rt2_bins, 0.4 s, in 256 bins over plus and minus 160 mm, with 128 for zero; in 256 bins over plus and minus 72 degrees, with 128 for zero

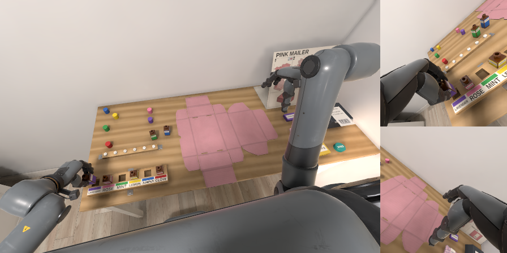R 435 -381 321, 0 0 -100, 100 0 0, 96, tips 17 -13 122, 29 106 123, 6 107 125, -18 107 121. L 374 333 98, 0 -1 -100, -100 9 0, 23, tips 17 -26 124, 25 -67 125, 6 -65 125, -13 -42 56. Base. Camera 118 -15 712, 54 -12 -83, -21 -98 0

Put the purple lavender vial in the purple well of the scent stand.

0 128 128 128 128 128 128 0 128 128 128 128 128 128 128 128 128 128 128 128 128 129 117 128 128 128 233 128 128 128 128 128 128 128 128 128 128 128 128 128 128 128
